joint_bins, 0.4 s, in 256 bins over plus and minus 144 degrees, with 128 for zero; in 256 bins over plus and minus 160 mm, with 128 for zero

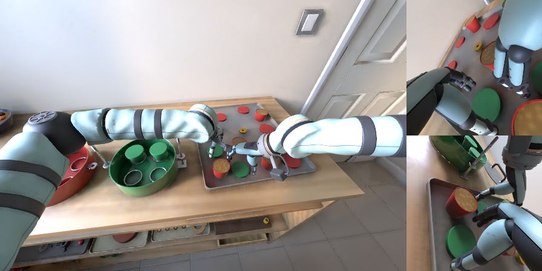R joints 110 70 -96 123 91 -43 39, 486 -91 32, 0 0 -100, 57 82 0, 72, tips 13 -3 105, 18 81 106, 4 81 106. L joints 100 42 -76 103 81 -83 93, 561 -10 32, 0 0 -100, -94 35 0, 72, tips 13 3 105, 18 -81 105, 3 -81 105. Torso joints 150. Base. Head 4 29. Camera 218 6 415, 72 6 -69, 7 -100 -2

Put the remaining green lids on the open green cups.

128 128 128 128 127 128 128 223 128 129 128 128 127 128 128 127 128 128 128 128 128 128 128 128 222 128 127 128 128 129 128 128 129 128 128 128 128 128 128 128
